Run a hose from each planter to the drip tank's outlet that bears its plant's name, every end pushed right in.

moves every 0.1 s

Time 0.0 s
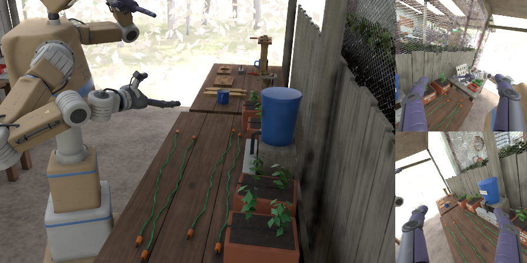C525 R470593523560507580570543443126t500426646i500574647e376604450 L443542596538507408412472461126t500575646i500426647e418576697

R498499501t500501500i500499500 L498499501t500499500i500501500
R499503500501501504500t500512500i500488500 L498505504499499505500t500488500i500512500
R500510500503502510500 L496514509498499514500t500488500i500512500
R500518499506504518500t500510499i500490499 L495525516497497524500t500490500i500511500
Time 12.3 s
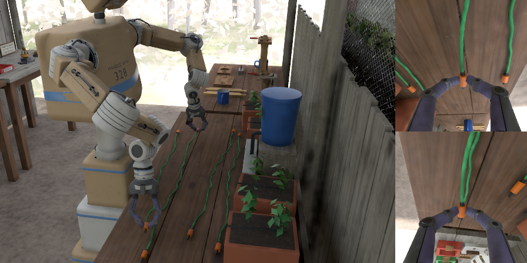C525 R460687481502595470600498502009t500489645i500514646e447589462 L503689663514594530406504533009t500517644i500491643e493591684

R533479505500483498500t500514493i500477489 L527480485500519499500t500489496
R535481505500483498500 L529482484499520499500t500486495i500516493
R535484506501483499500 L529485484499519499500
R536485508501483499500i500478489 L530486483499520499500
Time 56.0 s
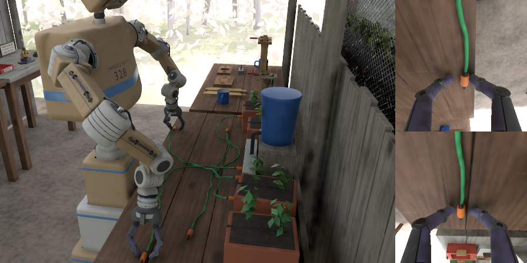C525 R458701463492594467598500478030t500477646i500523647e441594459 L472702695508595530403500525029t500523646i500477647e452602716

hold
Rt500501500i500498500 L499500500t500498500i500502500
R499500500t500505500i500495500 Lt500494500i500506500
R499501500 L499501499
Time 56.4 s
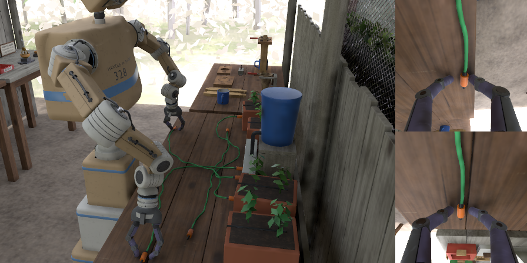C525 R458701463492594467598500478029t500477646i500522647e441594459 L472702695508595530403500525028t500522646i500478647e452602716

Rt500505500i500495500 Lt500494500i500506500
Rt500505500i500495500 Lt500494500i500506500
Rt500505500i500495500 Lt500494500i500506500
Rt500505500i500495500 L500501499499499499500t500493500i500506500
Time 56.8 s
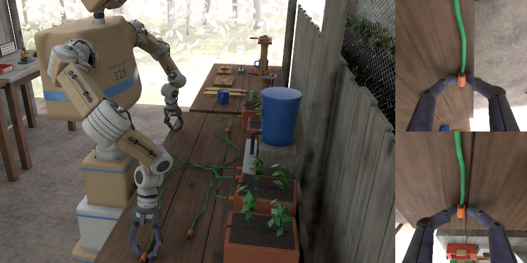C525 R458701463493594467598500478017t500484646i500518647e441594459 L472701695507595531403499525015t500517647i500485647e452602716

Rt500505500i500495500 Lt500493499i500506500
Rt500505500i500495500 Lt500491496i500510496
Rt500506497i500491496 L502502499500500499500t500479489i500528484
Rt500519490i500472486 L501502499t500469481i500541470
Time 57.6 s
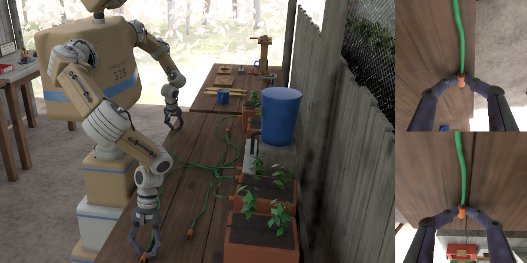C525 R458702463492594467598500478008t500489645i500514645e441594459 L472702695508595530403500525008t500513645i500488646e452602716

Rt500530481
hold
R500499500 L500499499
R500495500 L500490499
R500488500500499500500 L502479498500501500500
R500480500500495500500t500526485i500462476 L512470493500505500500t500473485i500539474
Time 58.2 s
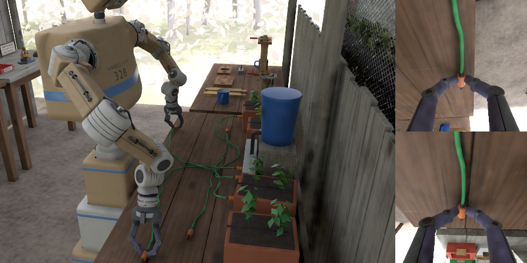C525 R459701463492594467598500478008t500489645i500514646e441593459 L472699695508595530403500525008t500513645i500488646e452601717

R502475499500489501500t500520490i500469483 L524467487500510499500t500474486i500538475e521493495
R508476499500485501500t500514493i500477489 L534470482499514499500t500471483i500541471e528492491
R514478499500482502500t500514494i500478490 L540475480499517499500t500468480i500544466e530491489
R518481499500480502500 L542480479500518499500t500470482i500542469e529494487
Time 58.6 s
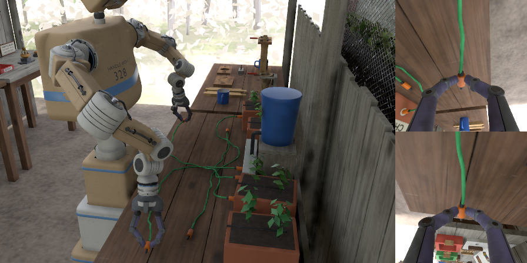C525 R462690462498594466600502499009t500488645i500514646e440587456 L486686687515595526410502544008t500513645i500488646e462597714

R519483499500480502500 L542483478500518499500t500475487i500536477e527494486
R521485498500480502500 L542485476499518499500t500481491i500528484e527492485
R522486498500481502500 L540487475499518499500t500485493i500523488e527488485
R523487498500481502500 L540488472499518499500e528487482
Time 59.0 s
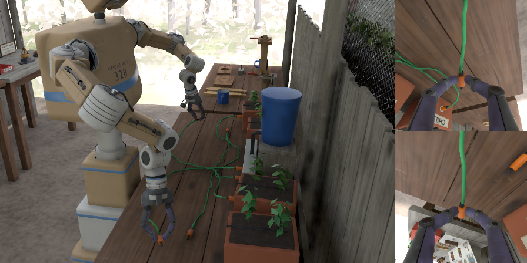C525 R472684462505594467596505528010t500488646i500514646e441582456 L504680677522595521425503566009t500513646i500488646e473593708

R524488498500480502500 L539490468498518499500e527487480
R524491499499480502500 L536494465498518499500t500484493e526489478
R524491500499480501500 L533496462499519499500e525493475
R524493500499481502500 L529500460499519499500t500481491i500528484
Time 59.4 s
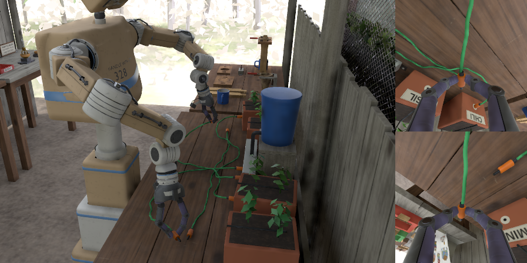C525 R482680461511594468584508554010t500488646i500514646e443579457 L520677662527595512445505583009t500514646i500488646e484589699

R525495501499481501500 L525504457498518500500i500527485
R524500503499481501500 L521507456498518500500i500528484
R523504505499480501500e513499510 L518509454498518499500t500477489i500532481
R521509506499480501500e513503511 L516511454498518499500t500474487i500536477
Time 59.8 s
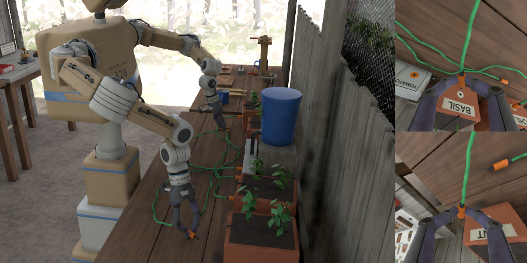C525 R494680462517594471564511576010t500488646i500514646e447578459 L530681642529596503470507595009t500514646i500488646e491592686

R520511507499480501500e510510510 L515513455498518500500t500472484i500540472
R518514507499481501500t500517492i500476488e507516509 L515514456498518500500t500469481i500543468
R517516506498480501500t500516492i500477489 L515516456498519500500t500468480i500545466
R514515504498480501500t500519491i500474487 L513518464498519499500
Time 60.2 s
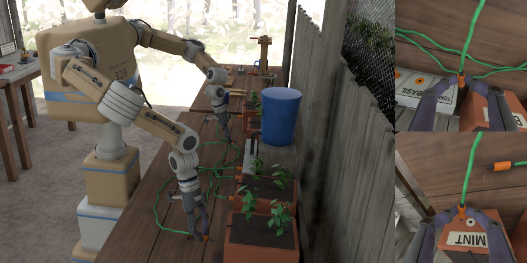C525 R502687464523594475540514591009t500488645i500514646e451582463 L537688623528596493496509600008t500513645i500488646e495596672

R511513503498481500500t500522488i500469483 L510518473498518499500
R507508502499485500500t500525486i500465479e501510503 L506514484499513500500
R503504501499490500500t500521489i500469483e499509501 L503509490499509500500
R501501500500495500500t500516493i500476489e498506500 L500504496t500471483i500543469
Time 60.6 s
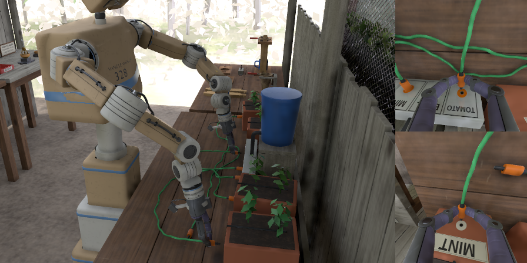C525 R506691465527594479519516597009t500489645i500514646e451586464 L540694613525596486517510598008t500513645i500488646e496599663

Rt500515493i500478490e500503501 Lt500476488i500536477
Lt500482492i500529484
L499499502500500500500t500485494i500524488
hold
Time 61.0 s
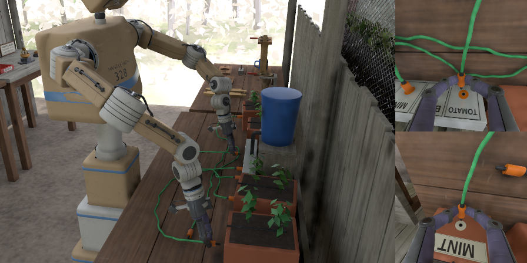C525 R507692465527594480517516597010t500488645i500514646e451586464 L540695613526596485517510598009t500514646i500488646e496599663

hold
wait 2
R498498502
L499498502
hold
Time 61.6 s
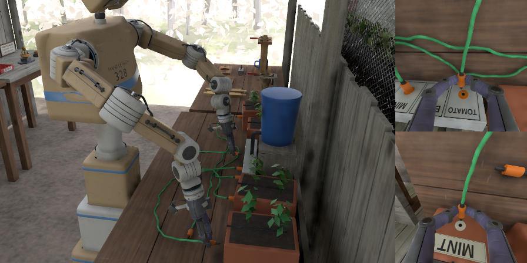C525 R506692465527594480517516597010t500488645i500514646e451586464 L540695613525596485518510598009t500514646i500488646e496599663

hold
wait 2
R502497500499500499500 L501497501500498499500
R505496499t500516492i500476488 L504497501500497499500t500483492i500525487
R507497499500499499500 L506497501500497499500
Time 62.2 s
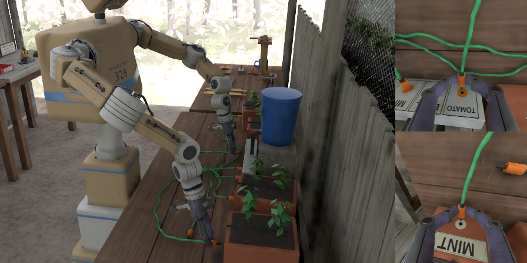C525 R508691465528594479518516597009t500488645i500514646e451586464 L541694614526595486515510598009t500514646i500488646e496599663

R508497499 L507498500500497499500
R508498500 L508498499
R508498500 L508498499
R508498500 L508498500
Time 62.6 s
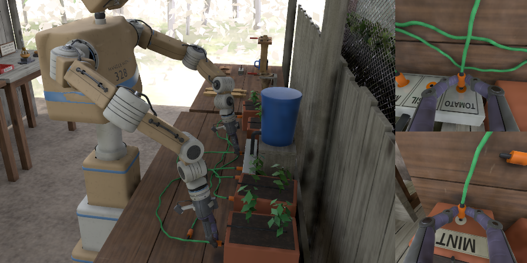C525 R511691464528594480517516597009t500488645i500514646e453587466 L545694613527595487513510599009t500514646i500488646e496599660

R509497499 L509497500
R511497499t500520490i500471485 L510497499t500479490i500530483
R512497500t500523488i500466481 L509498499t500475487i500535478
R511497500t500526485i500462476 L509498500t500472485i500539474
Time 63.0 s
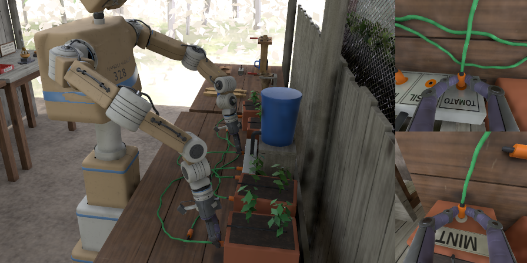C525 R513691463528594480517516597009t500489645i500514646e455588468 L547694613527595487513510599009t500514646i500488646e496599656

R512496500t500529482i500458472 L510497500t500469481i500542469
R514497500t500532479i500455467 L512497499t500466479i500545465
R515497500t500533478i500453465 L513498499t500465477i500546463
R515497500
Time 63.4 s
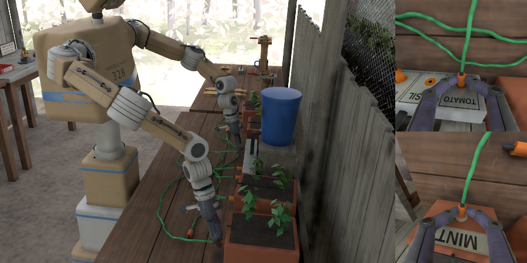C525 R514691463527594480516516597008t500490644i500514646e456588470 L548694613526596487513510599008t500513646i500488646e496599654

hold
hold
hold
hold
R511497500
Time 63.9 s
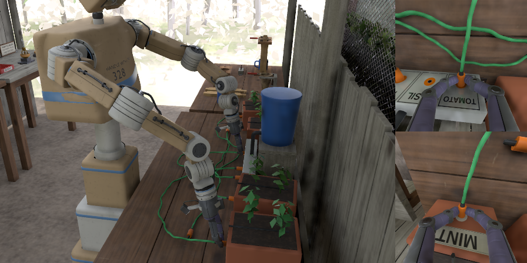C525 R515691463527594480516516597008t500490644i500514646e456589471 L549694613526596487514510599008t500513645i500488646e496599654

R511498500
R512498500
R512497501
R513495500
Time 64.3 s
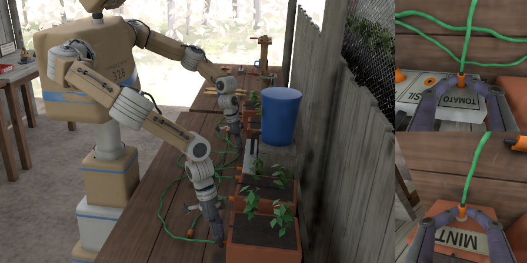C525 R516691463527594480516516597008t500490644i500514646e457589471 L549694613526596487514510599008t500513645i500488646e496599654

hold
R510496500
hold
R508497500
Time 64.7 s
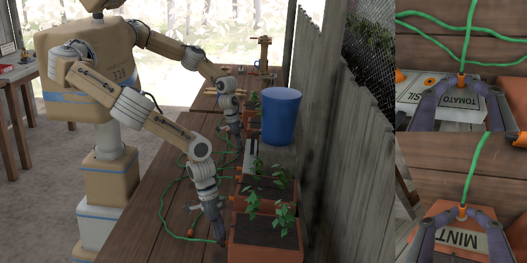C525 R517691463527594480516516597008t500490644i500514646e457589471 L549694613526596487513510599008t500513645i500488646e496599654

hold
hold
hold
hold
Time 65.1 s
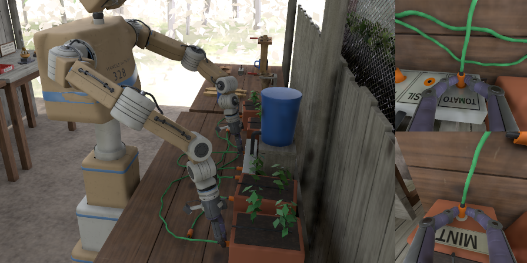C525 R517691463528594480517516597008t500490644i500514646e457589471 L549694613526596487514510599008t500513645i500488646e496599654

hold
R502497501t500522487i500466480 L504497500
R499497501t500506498i500491497 L500497501
R497498501t500499500i500501500 L497498501
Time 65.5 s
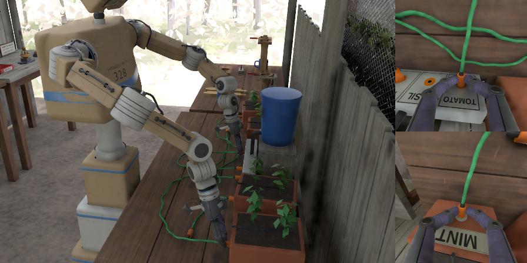C525 R517691463528594480517516597010t500489645i500515646e457589471 L548694613527595487513510599008t500513645i500488646e496599656

R495498501t500497500i500503500 L495498501
R491499502t500496500i500503500
R487501503 Lt500467479i500545466
R487502503t500498500
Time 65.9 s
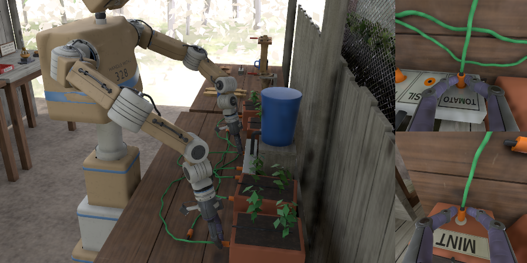C525 R514692464529594480517516597018t500484645i500518646e454588468 L548694613528595487513510599008t500513645i500488646e496599658

R490501503t500497500i500501500 Lt500466477i500547463
Rt500496501i500501500 L496498501
hold
Ri500501500
R498498501t500499500
Rt500505500i500496500
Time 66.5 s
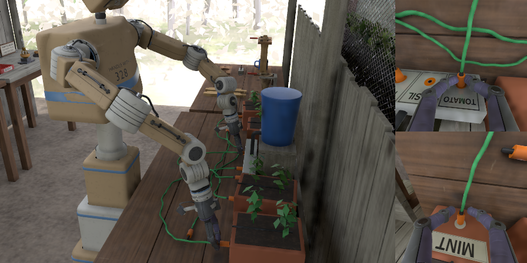C525 R513692464529594480517516597023t500480646i500520646e453588467 L548694613528595487513510599008t500513645i500488646e496599658

Rt500505500
R500498500t500505500i500496500
Rt500505500i500495500
R499498501t500505500
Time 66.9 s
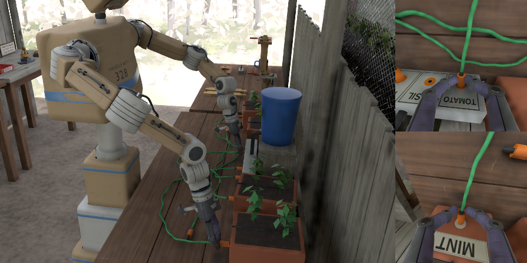C525 R513692464529594480517516597012t500487646i500515646e453588467 L548694613528595487513510599008t500513645i500488646e496599658

Rt500505500i500495500
Rt500505500i500495500
R501498500t500506498i500492497
R505498500t500518491i500474487
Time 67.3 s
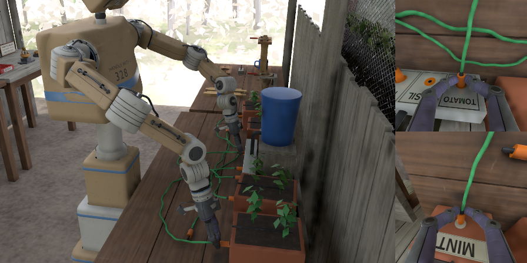C525 R513692464529594480517516597006t500490647i500512647e453588467 L548694613528595487513510599008t500513645i500488646e496599658

R508498500t500528482i500460473
R510497500t500534476i500452462
R514496499t500536472i500450456
R516495500t500537471i500449454
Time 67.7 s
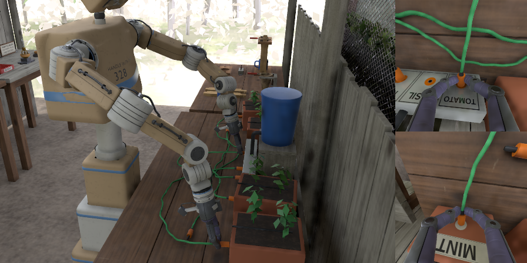C525 R514693463527594480516516597002t500493645i500511646e455589469 L548694613528595486513510599008t500513645i500488646e496599658

R518494500t500537472
R519494500t500536472
R521493500
R523493500
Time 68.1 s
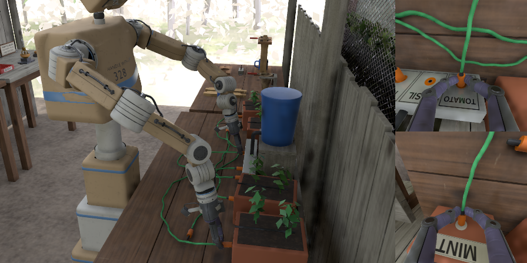C525 R515693463526594480516517597002t500493645i500511646e457590472 L548694613528595486513510599008t500513645i500488646e496599657

R524492501
R527491500
R529491500
R501499501500500500500 L501499500500500500500
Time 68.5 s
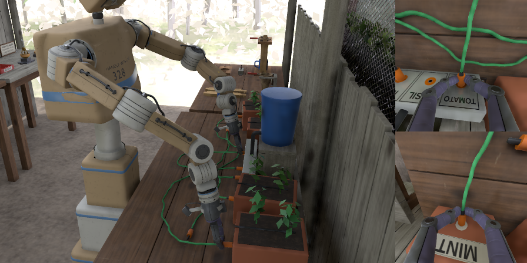C525 R516693463524595480516517597002t500493644i500512645e458591474 L548694613529595486513510599007t500513645i500489646e496599656

L501500500
R502501500
hold
Rt500536473i500449456 L500498502
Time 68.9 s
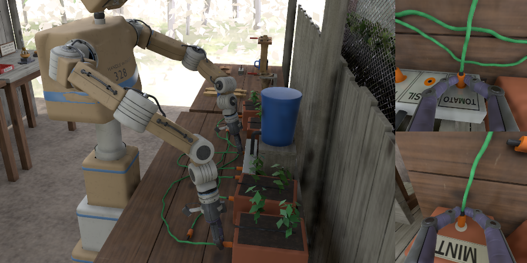C525 R516694463523595480515517597001t500493644i500511645e458591473 L548694613528595486513510599007t500512645i500488646e496599657

R504497501
R506496501
R507495500
R508494501
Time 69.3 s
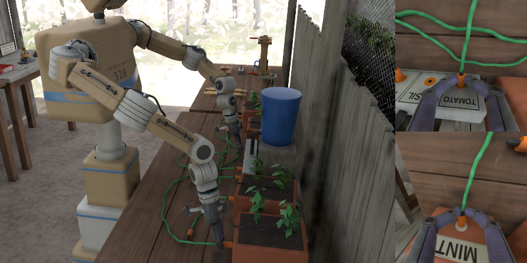C525 R516693463523595480515517597001t500494644i500511645e458591473 L548694613529595486513510599007t500512645i500488646e496599657

R508495501
R508497501
R508498500
R507497499
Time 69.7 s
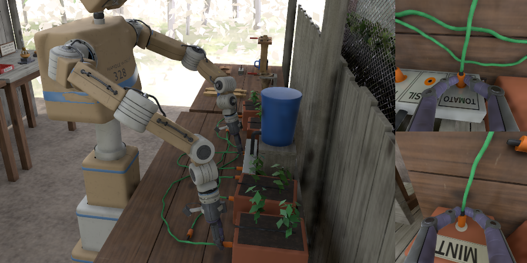C525 R516693463523595480515517597001t500494644i500511645e458591474 L548694613529595486513510599007t500512645i500488646e496599657

hold
R508496500
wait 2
R510495500
R512494500
R513494501
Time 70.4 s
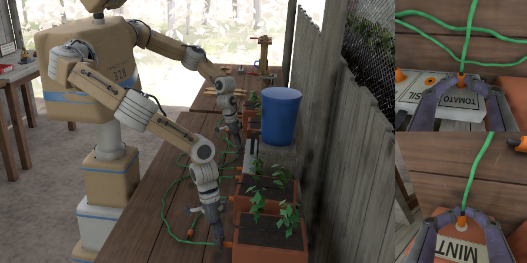C525 R516693462522595480515517597001t500494644i500511645e458591474 L548694613529595486513510599007t500512645i500488646e496599657

R513494501
R513495501 Lt500471483i500542470
R513497500 Lt500476487i500535478
Lt500481492i500528485
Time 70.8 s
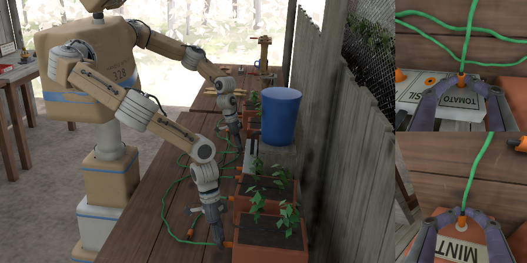C525 R516694462522596480515517597001t500494644i500511645e459592475 L548694613529595486513510599008t500513645i500488646e496599657

R513495499 Lt500484493i500525487
Lt500483492
R513495500
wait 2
R515494500
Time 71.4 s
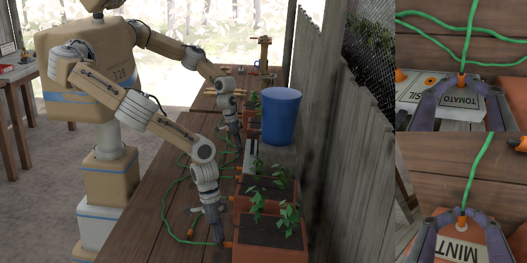C525 R516694462522596480515517597001t500494644i500511645e459592475 L548694613529595486513510599008t500513646i500488646e496599657

R517493500
R518492500
R519492501
R519494501
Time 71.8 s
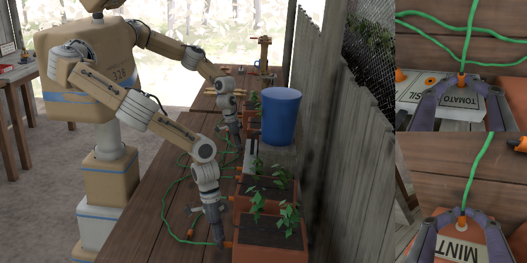C525 R516693462521596480515517597001t500494644i500511645e459592476 L548694613529595486513510599008t500513646i500488646e496600657

R519495500
R518495499 Lt500479489i500530483
R518494499 Lt500475487i500534479
Lt500472484i500538474
Lt500469482i500542470
R519494500 Lt500467479i500545465
Lt500466477i500547462
